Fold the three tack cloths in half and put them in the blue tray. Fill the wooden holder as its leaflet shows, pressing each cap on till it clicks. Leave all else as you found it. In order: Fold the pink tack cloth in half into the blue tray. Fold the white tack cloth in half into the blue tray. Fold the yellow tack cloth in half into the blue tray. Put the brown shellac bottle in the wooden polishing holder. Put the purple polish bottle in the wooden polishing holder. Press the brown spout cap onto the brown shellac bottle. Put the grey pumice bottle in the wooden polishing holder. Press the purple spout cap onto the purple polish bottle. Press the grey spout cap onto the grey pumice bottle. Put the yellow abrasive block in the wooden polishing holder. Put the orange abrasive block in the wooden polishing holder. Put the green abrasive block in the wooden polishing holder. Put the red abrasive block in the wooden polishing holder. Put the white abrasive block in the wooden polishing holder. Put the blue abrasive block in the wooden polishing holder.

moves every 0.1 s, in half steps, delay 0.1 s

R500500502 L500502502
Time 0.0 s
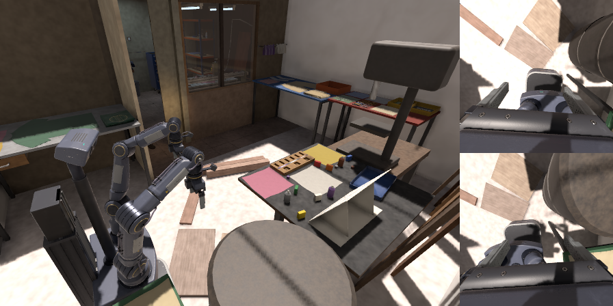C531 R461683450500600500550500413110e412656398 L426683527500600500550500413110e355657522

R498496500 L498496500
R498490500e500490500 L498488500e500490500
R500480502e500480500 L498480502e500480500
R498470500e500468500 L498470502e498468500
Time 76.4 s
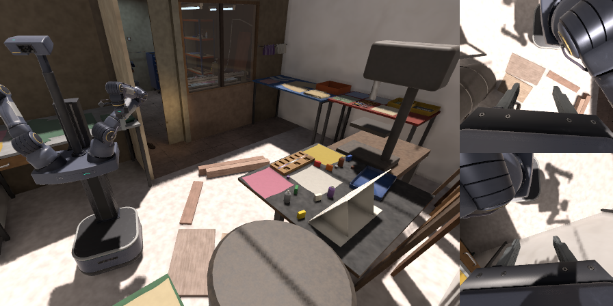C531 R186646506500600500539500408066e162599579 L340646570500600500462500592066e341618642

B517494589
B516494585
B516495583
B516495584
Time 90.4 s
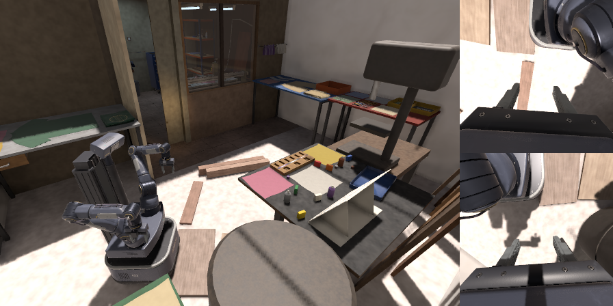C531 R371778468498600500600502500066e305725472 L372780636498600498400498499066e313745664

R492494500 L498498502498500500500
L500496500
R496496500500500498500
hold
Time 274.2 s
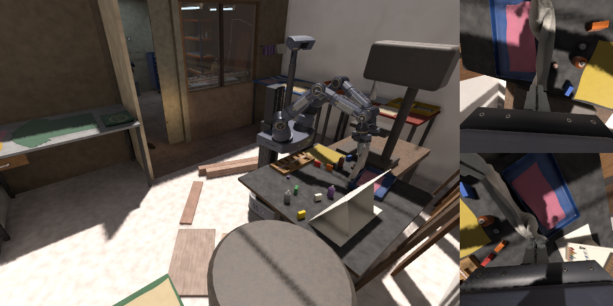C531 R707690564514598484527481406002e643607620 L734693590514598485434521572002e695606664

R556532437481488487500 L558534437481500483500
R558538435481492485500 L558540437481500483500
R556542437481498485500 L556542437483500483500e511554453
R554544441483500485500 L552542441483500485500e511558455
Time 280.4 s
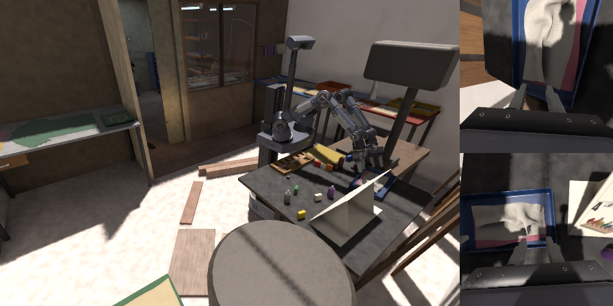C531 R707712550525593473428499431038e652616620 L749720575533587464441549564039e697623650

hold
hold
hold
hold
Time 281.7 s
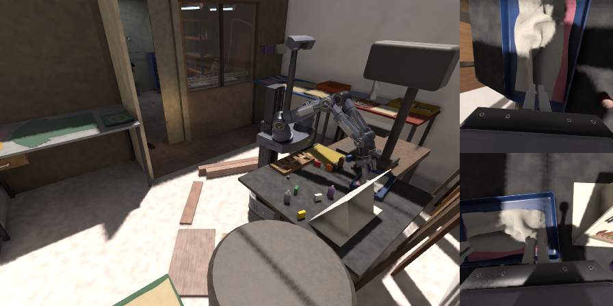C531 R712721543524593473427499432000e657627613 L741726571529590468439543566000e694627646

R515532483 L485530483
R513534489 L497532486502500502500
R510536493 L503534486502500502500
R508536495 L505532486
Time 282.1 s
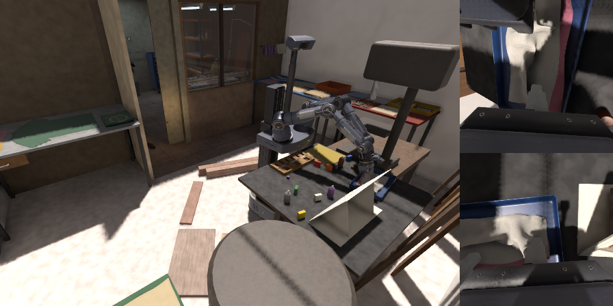C531 R716729539523594473427499432000e660636609 L738733567527592470438540567000e694633642

R506534496 L511522481
R506528498 L519508477500500500500
R502522500 L521500477
R502514500 L517500481
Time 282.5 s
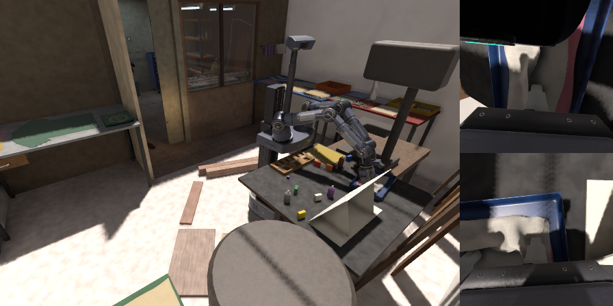C531 R718737538524593473426499432000e661643607 L741738562526592471437539568000e697643639

R500508500502500500500 L509502491
L502502498
R498502502500500500500 L500502502
R498502502
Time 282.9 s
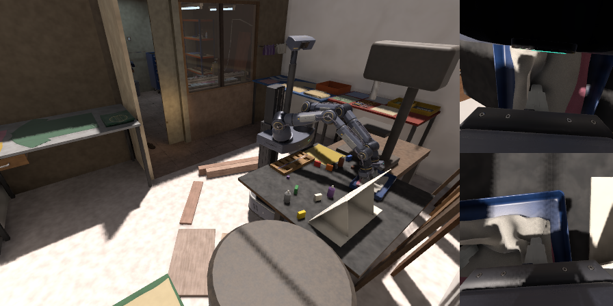C531 R718738537524594474426500432000e661644606 L743738560526592471437539568000e698646639

L498500502
R498502502
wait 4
L496498508
L491498513
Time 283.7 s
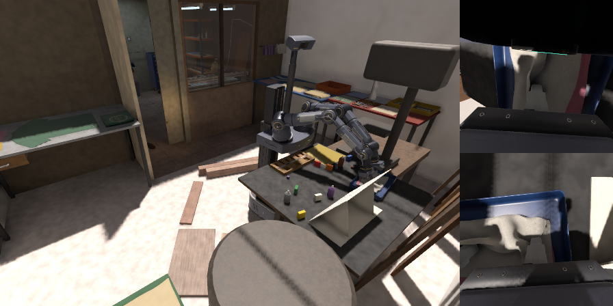C531 R718738537524594474426500432000e661644606 L743739560526592471437539568000e698646639

L489500517
L487498515
L487498515
L489498515
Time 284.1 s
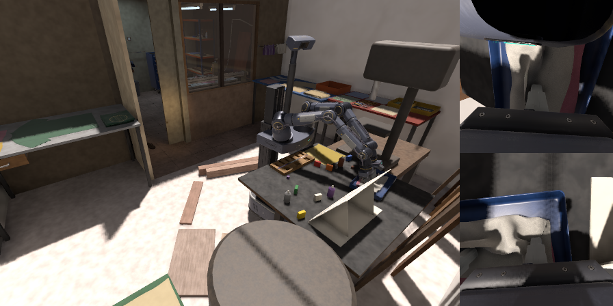C531 R718738537524594474426500432000e661644606 L741739562526592471438539568000e697642640

L491498515e490490499
L489500515
hold
hold
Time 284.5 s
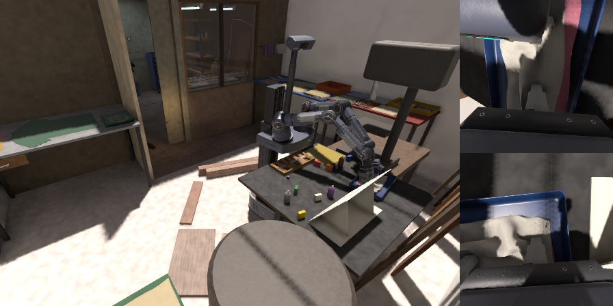C531 R718738537524594474426500432000e661644606 L739739565526592471438539568000e695639640

hold
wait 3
R494500498
R488500493
R485502491
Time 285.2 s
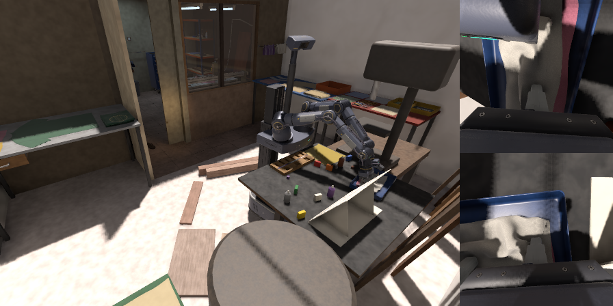C531 R718738537524594474426500432000e661644606 L739739566526592471437539568000e695639640

R485500491e500506498
R485500491e500506498
R487500491e495504490
R485500491e495502490
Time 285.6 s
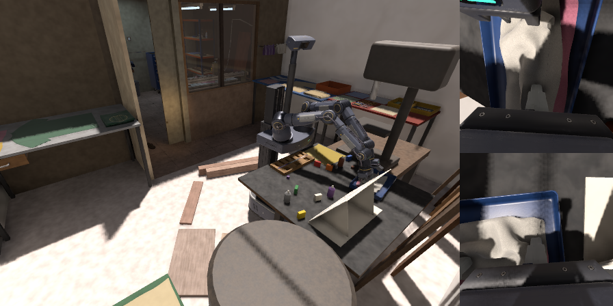C531 R716738535524594474427500432000e661644605 L739739566526592471437539568000e695639640

R486500493
R492498496
hold
hold
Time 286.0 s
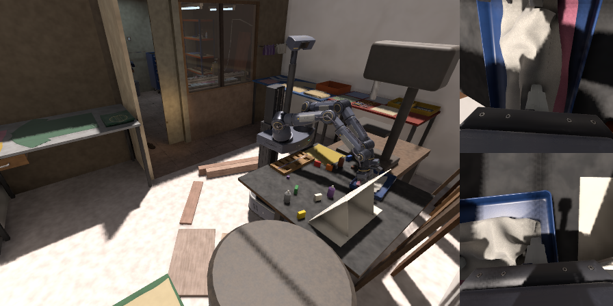C531 R713739533524594474426500432000e660644604 L739739566526592471437539568000e695639640

hold
R500500502
L498498504
L496498508
R498500502 L493498512
L491498513
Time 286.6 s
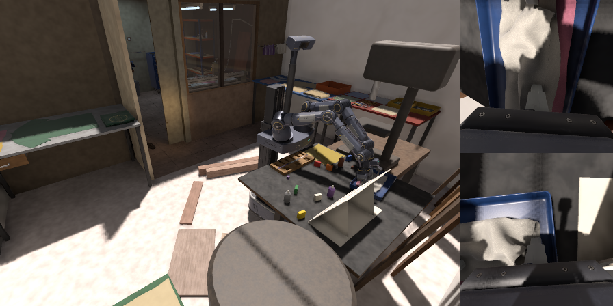C531 R713739533523594474426500432000e660644604 L738738567526592471437539568000e694637640

L491500513
L491500513
L491500513
L489498513
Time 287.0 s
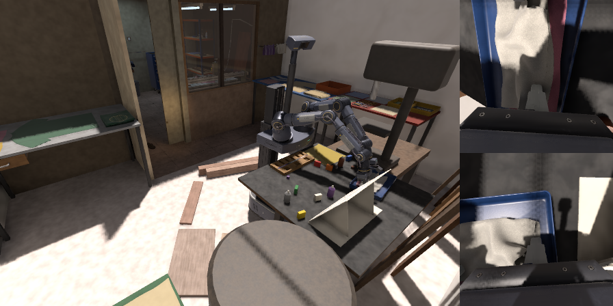C531 R713739533524594474426500432000e660644604 L737738569526592471438539568000e694635641

L491500513
L493500510
hold
hold
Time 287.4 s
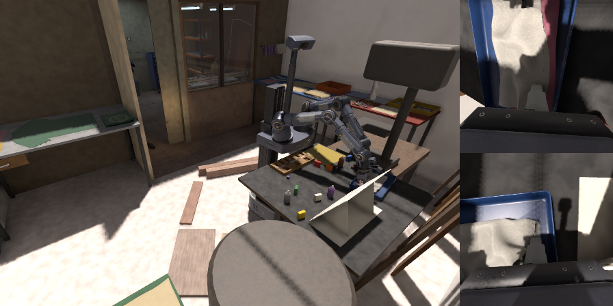C531 R713739533524594474426500432000e660644604 L735738571526592471438539568000e693633641

hold
R500490502 L496500504
R500478506500500500511 L494500508
R497458518 L491498509
R496444534500500500533 L493498510
R496450538 L496500508
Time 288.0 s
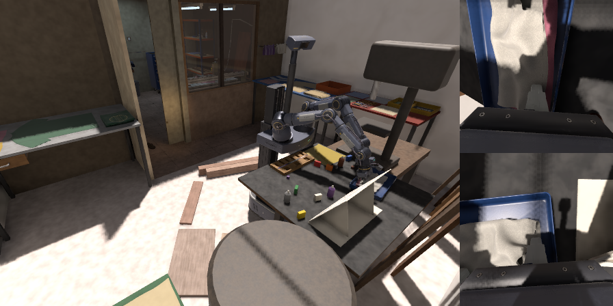C531 R713735535523594474426500432000e659640605 L734738572526592471438539568000e692633642

R496464538500500500540 L498500504
R494472534500500500528
R496472530
R497482520
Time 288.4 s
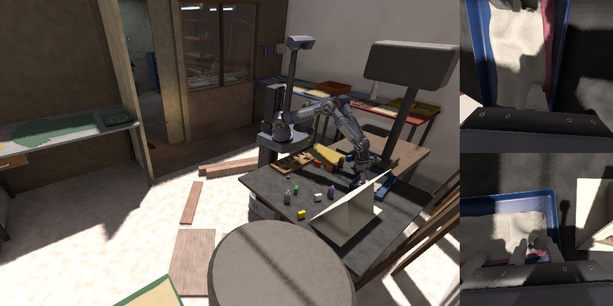C531 R712726543524594474426500432043e658629613 L734738572526592471438539568000e692632642

hold
R498500502
hold
R500500502500498500500
R502502502498486500500
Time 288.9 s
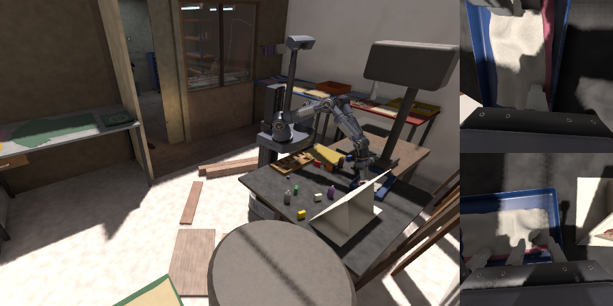C531 R712724544524594474426500432043e658628614 L734738572526592471438539568000e692632642

R504504502498474500500
R504504502498468500500
R504504502496468498500
R504504502496468498500
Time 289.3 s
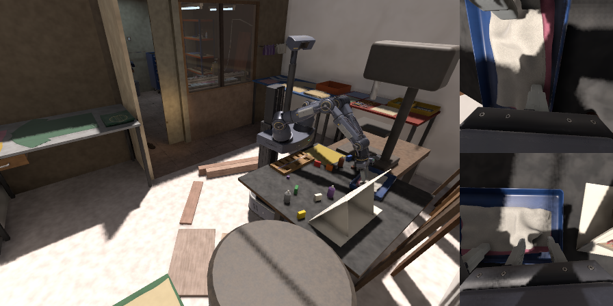C531 R713725545527593477438499422043e656628610 L734738572526592471438539568000e692632642

R504506504498466500497
R506504502498466500500
R506504504498468498500
R504504504496468498500
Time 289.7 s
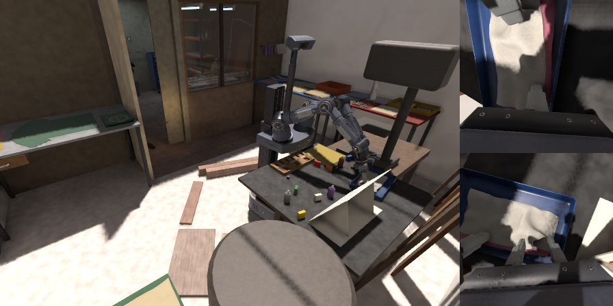C531 R714727545533593482459497409043e652628604 L734738572526592471438539568000e692632642

R504504504496468500500
R504504504498468500500
R504506504498468500500e491518477
R504506502498466498500
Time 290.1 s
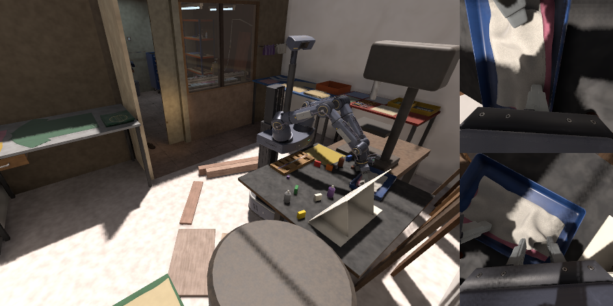C531 R715728545537592490484496401040e648630597 L734738572526592471438539568000e692632642

R504506504498466498497
R502504504496468500500
R504504504496470500500
R502502504498480500500
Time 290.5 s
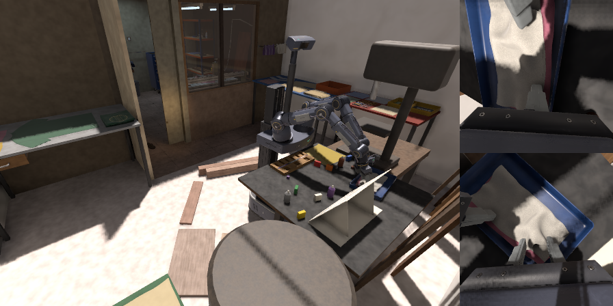C531 R716730546539592497507493400037e645632593 L734738572526592471438539568000e692632642

hold
hold
hold
hold
hold
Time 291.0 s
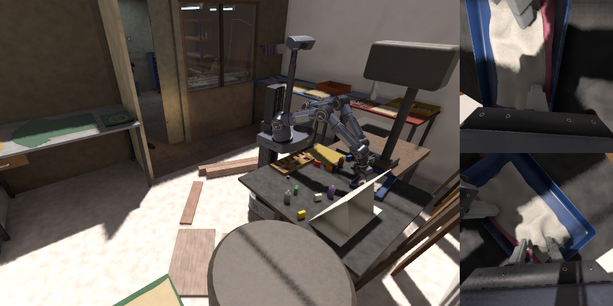C531 R717730546540592499514493401037e645633592 L734738572526592471438539568000e692632642

R498508502
R498516504
R496522504
R498518504
R498520504
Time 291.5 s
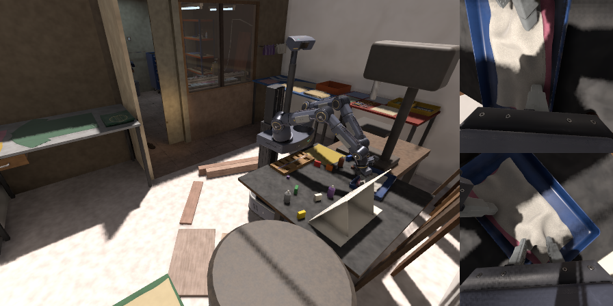C531 R716733546540592499513493401037e645635591 L734738572526592471438539568000e692632642

R498518504
hold
R498502502
hold
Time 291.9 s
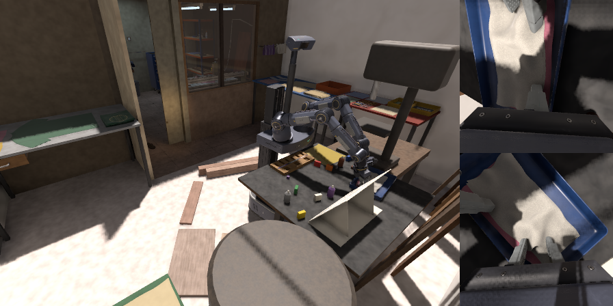C531 R716737546540592499513493401037e646636590 L734738572526592471438539568000e692632642

R498498502500500500490
R500498502500500500490
R500498500500500500490
R500498502500500500490
R498498502
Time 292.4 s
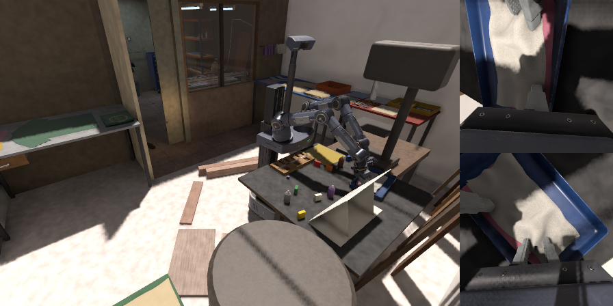C531 R716737546540592499514493401027e646637590 L734738572526592471438539568000e692632642

hold
hold
hold
R500498502500500500491
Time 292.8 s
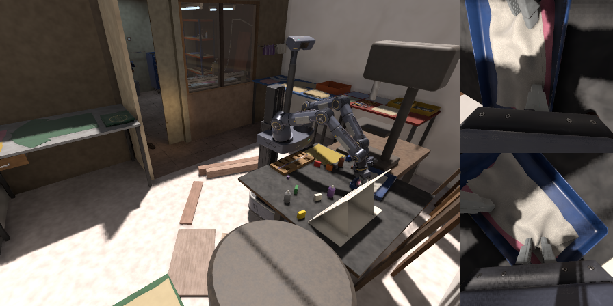C531 R716737546540592499514493401019e646637590 L734738572526592471438539568000e692632642

R500498502500500500491
R498498502500500500495
R498498500500500500495
R498498500500500500495
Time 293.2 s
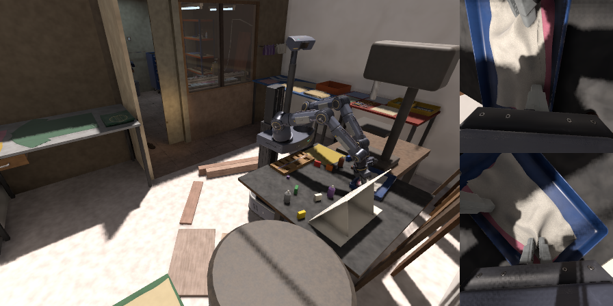C531 R716737547540592499514494401010e646637590 L734738572526592471438539568000e692632642

hold
hold
hold
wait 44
R498492500498498500500
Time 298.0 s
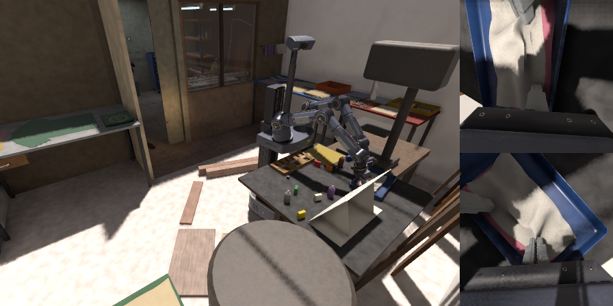C531 R716737546540592500514494401003e646637590 L734739572526592471437539568000e692632642

R496484498498494500500
R494478498500492500500
R494480496500492500500
R494480496500492500500
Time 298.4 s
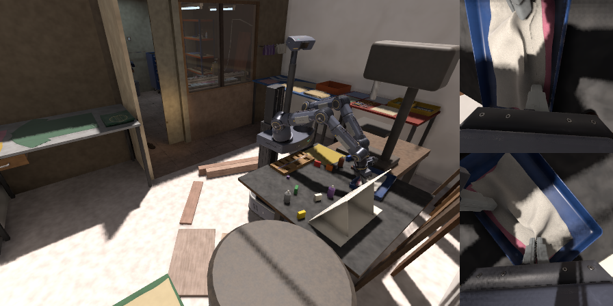C531 R715734546540592501518493402003e644635590 L734739572526592471437539568000e692632642

R494480498500494500500
hold
R500494502
hold
